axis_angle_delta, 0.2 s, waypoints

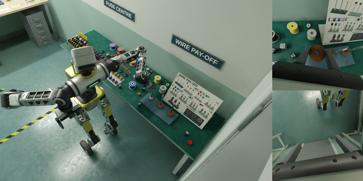R 296 -274 437, 0 0 -100, 0 100 0, 110. L 314 435 196, 22 62 -75, 94 -35 0, 51. Base. Camera 882 -409 1315, -43 48 -77, 71 71 4

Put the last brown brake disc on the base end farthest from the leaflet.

right position: -0.1 -0.1 0.0
left position: 0.0 0.0 -6.0; rotation: -0.60 -0.59 -0.54 0.1; gripper: 4.1
base: 0.0 0.0 0.0
